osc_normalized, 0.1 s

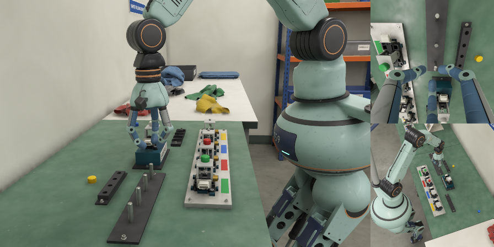R 475 149 111, -1 1 -100, 71 -70 -1, 30, tips 0 -23 147, 20 11 146, -20 12 146. Base. Camera 502 892 364, -14 -95 -27, -99 15 -2

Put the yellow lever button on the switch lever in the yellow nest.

[0.148, -0.038, -0.014, 0.000, 0.000, 0.000, 0.58, 0.000, 0.000, 0.000, 0.000, 0.000, 0.000, 0.000, 0.000, 0.000, 0.000, 0.000, 0.000]
